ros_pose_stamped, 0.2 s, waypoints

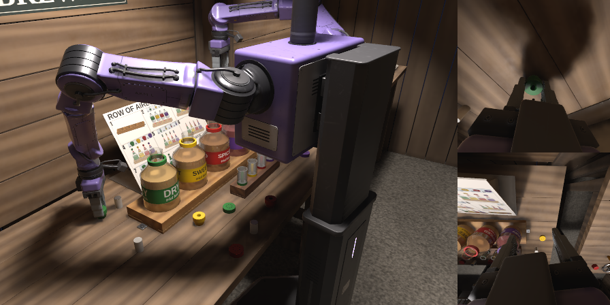R 579 -253 318, 0 0 -100, 35 -94 -1, 74. L 471 408 31, 0 0 -100, 80 -60 0, 35. Base. Camera -410 757 671, 61 -64 -46, -73 -68 -1
right_pose: {position: {x: 0.5795, y: -0.2527, z: 0.3176}, orientation: {x: -0.984, y: -0.178, z: 0.001, w: 0.003}}
right_gripper: {position: 0.0739}
left_pose: {position: {x: 0.4708, y: 0.4080, z: 0.0314}, orientation: {x: -0.895, y: -0.447, z: -0.001, w: 0.000}}
left_gripper: {position: 0.0354}
base: {forward: 0.0000, left: 0.0000, turn_left: 0.000}

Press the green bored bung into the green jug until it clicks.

right_pose: {position: {x: 0.5794, y: -0.2529, z: 0.3175}, orientation: {x: -0.984, y: -0.178, z: 0.001, w: 0.003}}
left_pose: {position: {x: 0.4710, y: 0.4080, z: 0.0315}, orientation: {x: -0.895, y: -0.447, z: -0.002, w: 0.000}}
left_gripper: {position: 0.0254}
